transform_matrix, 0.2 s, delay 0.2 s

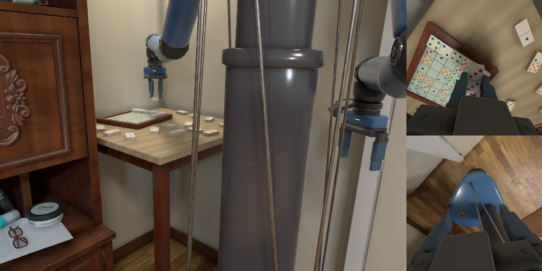R 154 -210 813, 0 0 -100, -76 -65 0, 94. L 526 579 885, 0 0 -100, 29 -96 0, 28. Base. Camera -712 -74 1078, 91 31 -26, 33 -94 2
right matrix: 0.647 -0.762 -0.002 0.154 -0.762 -0.647 0.001 -0.210 -0.002 0.001 -1.000 0.813; gripper: 0.094
left matrix: 0.956 0.294 0.004 0.526 0.294 -0.956 -0.002 0.579 0.004 0.003 -1.000 0.885; gripper: 0.028
base: 0.000 0.000 0.000

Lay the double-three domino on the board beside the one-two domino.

left matrix: 0.994 -0.109 -0.001 0.475 -0.109 -0.994 -0.005 0.581 -0.001 0.005 -1.000 0.845; gripper: 0.022
